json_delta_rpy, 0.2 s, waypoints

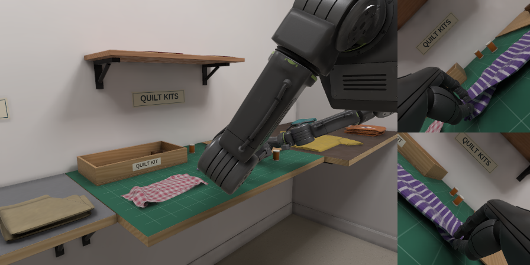R 515 -228 29, 48 6 -88, 87 10 48, 0, tips 14 31 104, 18 43 106, 3 38 106, -11 38 102, -23 39 91. L 514 -21 30, 48 -5 -88, -87 11 -48, 0, tips 16 -36 103, 18 -47 105, 3 -37 105, -11 -38 102, -23 -40 92. Base. Camera -119 656 336, 73 -65 -19, -67 -75 -2

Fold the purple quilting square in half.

{"right": {"position": {"x": -12.4, "y": 0.2, "z": -10.8}, "rotation": {"roll": 0.0, "pitch": 0.1, "yaw": 0.0}, "thumb": {"thumb_x": 0.1, "thumb_y": 11.0, "thumb_z": -4.0}, "index": {"index_x": -1.4, "index_y": -9.0, "index_z": -3.6}, "middle": {"middle_x": 0.4, "middle_y": -4.0, "middle_z": -2.1}, "ring": {"ring_x": 0.0, "ring_y": -0.1, "ring_z": 0.0}, "little": {"little_x": 0.1, "little_y": 0.6, "little_z": 0.4}}, "left": {"position": {"x": -12.4, "y": 0.2, "z": -10.6}, "rotation": {"roll": 0.1, "pitch": 0.1, "yaw": 0.0}, "thumb": {"thumb_x": -1.3, "thumb_y": -8.7, "thumb_z": -3.8}, "index": {"index_x": -0.4, "index_y": 6.3, "index_z": -2.4}, "middle": {"middle_x": 0.7, "middle_y": 3.5, "middle_z": -2.5}, "ring": {"ring_x": 0.0, "ring_y": 0.1, "ring_z": 0.0}, "little": {"little_x": 0.1, "little_y": -0.1, "little_z": 0.0}}, "base": {"forward": -0.1, "left": 0.1, "turn_left": 0.0}}
